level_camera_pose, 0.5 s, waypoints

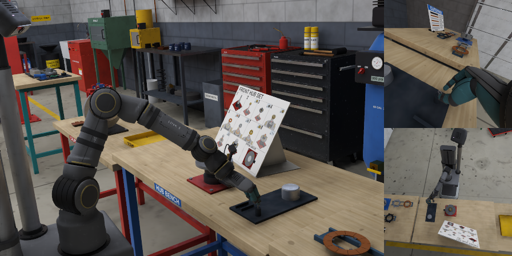R 146 579 1177, 40 88 25, 53 0 -85, 4, tips 13 27 105, 13 51 106, 5 36 63. Base. Camera 639, -2 28 96, 100 7 0
R536645544540588525553500415004t500500500i500500500m500500500 B500500500

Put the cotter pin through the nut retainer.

R538646545540588525553499415001t499503500i500496500
